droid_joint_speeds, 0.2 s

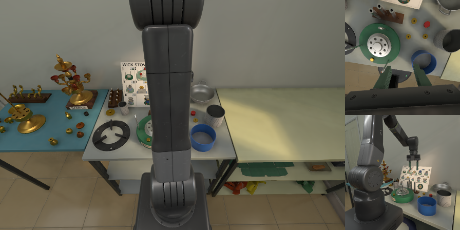R joints -5 24 95 0 61 -11, 482 -30 1086, -1 0 -100, 27 -96 0, 50. Torso joints 535. Base. Head 0 48. Camera -90 0 1575, 67 0 -74, 0 -100 0

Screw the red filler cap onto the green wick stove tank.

[0.19, 0.44, -0.12, 0.01, -0.34, -0.92, 0.54, 0.000, 0.000, 0.000, 0.00, 0.00, 0.00]
